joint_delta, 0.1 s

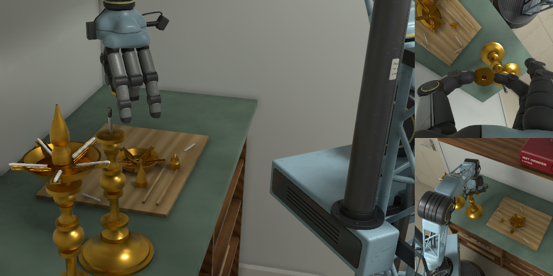R joints -20 16 46 109 -14 60 -112, 353 485 341, 1 0 -100, -100 -6 -1, 36, tips 0 -31 158, 30 95 176, 0 29 160, -30 96 176. Torso joints 546. Base. Camera -689 796 756, 81 -39 -43, -42 -91 3

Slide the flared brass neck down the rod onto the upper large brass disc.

R470512508445495547518485t500515493i500500500m500477489r500500500 B500500500
